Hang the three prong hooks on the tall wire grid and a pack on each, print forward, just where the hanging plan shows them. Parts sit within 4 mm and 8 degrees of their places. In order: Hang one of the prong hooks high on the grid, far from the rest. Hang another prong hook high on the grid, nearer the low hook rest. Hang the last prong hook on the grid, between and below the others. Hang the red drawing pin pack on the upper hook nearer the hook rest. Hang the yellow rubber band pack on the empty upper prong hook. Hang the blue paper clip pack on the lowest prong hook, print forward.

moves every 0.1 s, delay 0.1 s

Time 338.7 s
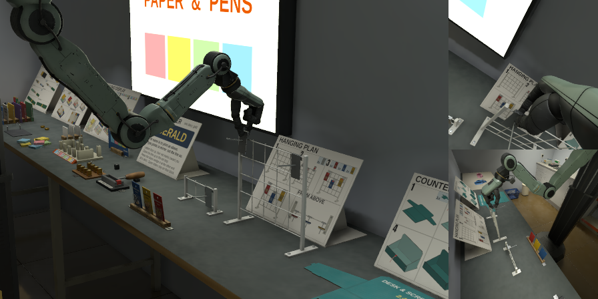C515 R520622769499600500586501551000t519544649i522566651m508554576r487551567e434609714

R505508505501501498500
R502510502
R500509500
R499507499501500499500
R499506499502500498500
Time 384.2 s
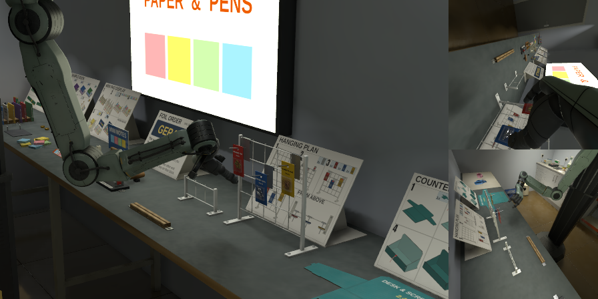C515 R503645719561567542443500582053t519507649i519605650m508552589r487549580e406627680

done
